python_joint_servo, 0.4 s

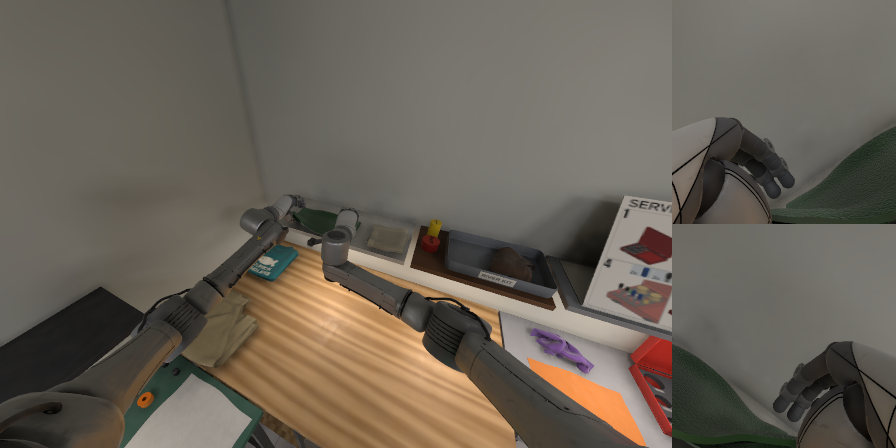R joints 57 5 -60 61 -27 -68 89, 826 66 368, 64 -10 -76, 75 -11 65, 50, tips 13 16 134, 25 81 136, 7 82 135, -11 82 132. L joints 41 31 -25 72 29 -22 15, 893 273 368, 63 -19 -76, -73 21 -65, 49, tips 13 -16 134, 25 -81 135, 6 -81 135, -11 -82 132. Torso joints 925. Base. Head 8 35. Camera 144 14 861, 81 11 -58, 14 -99 0
right.servo_j([0.990, 0.082, -1.039, 1.060, -0.474, -1.183, 1.548])
right.gripper.move(0.050)
right.move_thumb(0.013, 0.016, 0.134)
right.move_index(0.025, 0.081, 0.136)
right.move_middle(0.007, 0.082, 0.135)
right.move_ring(-0.011, 0.082, 0.132)
left.servo_j([0.713, 0.546, -0.434, 1.249, 0.501, -0.377, 0.264])
left.gripper.move(0.049)
left.move_thumb(0.013, -0.016, 0.134)
left.move_index(0.025, -0.081, 0.135)
left.move_middle(0.006, -0.081, 0.135)
left.move_ring(-0.011, -0.082, 0.132)
torso.move(0.925)
base.move(0.000, 0.000, 0.000)
head.move(0.139, 0.610)

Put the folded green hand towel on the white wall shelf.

right.servo_j([0.979, 0.082, -1.040, 1.086, -0.483, -1.203, 1.542])
right.gripper.move(0.046)
right.move_thumb(0.014, 0.020, 0.134)
right.move_middle(0.007, 0.082, 0.136)
right.move_ring(-0.011, 0.082, 0.131)
left.servo_j([0.690, 0.553, -0.424, 1.282, 0.489, -0.385, 0.270])
left.gripper.move(0.048)
left.move_thumb(0.013, -0.017, 0.135)
left.move_middle(0.006, -0.082, 0.136)
head.move(0.138, 0.612)
